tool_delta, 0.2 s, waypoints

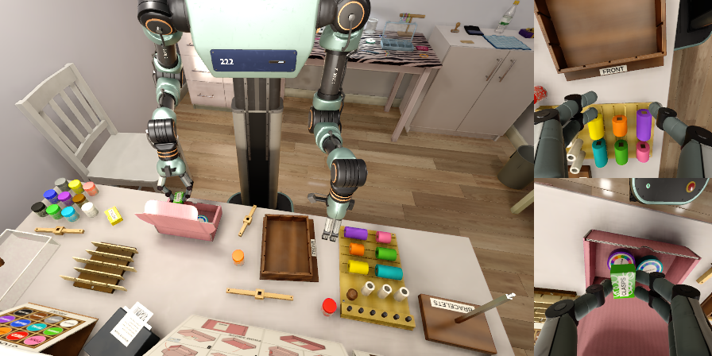R -298 706 551, 3 95 -30, 100 -1 7, 25, tips 0 -20 145, 12 22 146, -12 21 146. L 200 692 431, 0 100 0, 25 0 97, 66, tips 0 42 146, 12 -41 146, -12 -41 146. Base. Camera 817, 1 74 67, 100 -1 0

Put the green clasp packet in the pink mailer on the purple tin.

R501503501500499497486t500508497i500494498m500493498 L500500500500500500501t500500500i500500500m500500500 B500500500
